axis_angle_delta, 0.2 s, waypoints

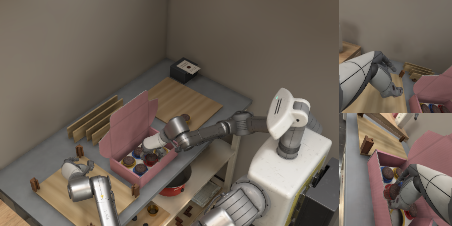R 620 13 58, 12 -12 -99, 70 71 0, 32, tips 13 16 134, 16 81 136, 7 48 73, -11 45 65. L 714 308 210, 22 -80 -56, -97 -26 -1, 34, tips 13 -16 134, 16 -85 136, 6 -47 80, -11 -44 72. Base. Camera -221 997 1501, 45 -59 -67, -78 -63 4

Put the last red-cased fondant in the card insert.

right position: 0.1 0.0 -1.1; rotation: 0.60 -0.02 -0.80 0.3; gripper: 1.8; thumb: 0.2 0.6 -0.1; index: 0.1 -0.5 -0.1; middle: 0.0 0.0 0.0; ring: 0.0 0.0 0.0
left position: 0.0 0.0 0.0; rotation: -0.08 -0.14 -0.99 0.3; gripper: 3.4; thumb: 0.0 0.0 0.0; index: 0.0 0.0 0.0; middle: 0.0 0.0 -0.1; ring: 0.0 0.1 0.0
base: -0.1 0.0 0.0
